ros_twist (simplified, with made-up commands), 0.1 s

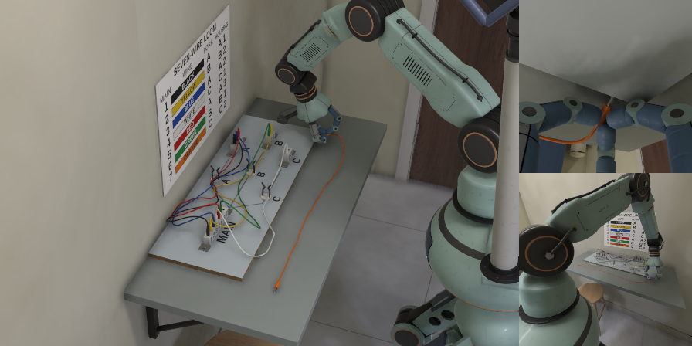R 409 -305 15, -37 -21 -91, 6 -98 20, 5, tips 0 -13 132, 8 6 132, -7 5 132. Base. Camera -15 1445 1254, 27 -75 -61, -94 -35 2

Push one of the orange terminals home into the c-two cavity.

twist: {linear: {x: 0.039, y: 0.019, z: 0.025}, angular: {x: 0.21, y: -0.44, z: 0.14}}
gripper: {position: 0.000}
thumb: {thumb_x: 0.000, thumb_y: 0.011, thumb_z: -0.006}
index: {index_x: -0.029, index_y: 0.010, index_z: -0.008}
middle: {middle_x: 0.028, middle_y: 0.007, middle_z: -0.012}
cmd_vel: {linear: {x: 0.000, y: 0.000}, angular: {z: 0.00}}
